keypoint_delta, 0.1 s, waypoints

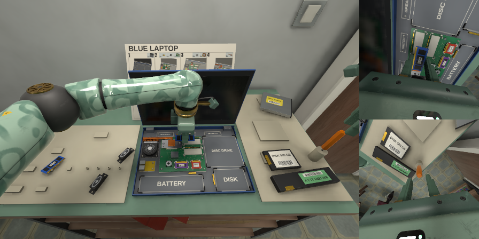R 468 327 278, 1 100 0, 54 0 84, 34. L 18 445 334, 0 100 -1, 0 -1 -100, 29. Base. Head -1 47. Camera 508, 0 74 68, 100 0 0

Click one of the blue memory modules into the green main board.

R499500500500500501501500500 L528524509501500531501499474 B500500500 E495503
